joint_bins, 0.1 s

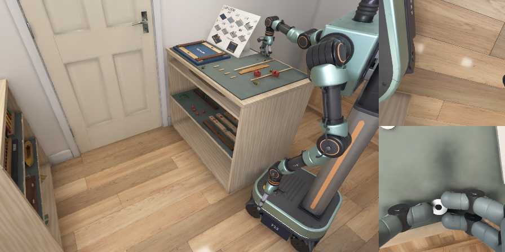R joints 57 23 41 12 -99 13, 634 -466 815, 0 0 -100, 86 -51 0, 7, tips 0 -17 130, 12 7 131, -12 7 131. L joints -32 4 66 0 -35 -89, 81 285 368, 0 6 -100, 3 100 6, 126, tips 0 75 145, 12 -74 147, -12 -74 147. Torso joints 618. Base. Camera -137 1115 1480, 55 -56 -62, -71 -70 0

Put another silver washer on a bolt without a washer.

128 129 129 128 126 128 0 128 128 128 128 128 128 128 128 128 128 128 128 128 128 128 255 128 128 128 128 128 128 128 128 128 128 128 128 128
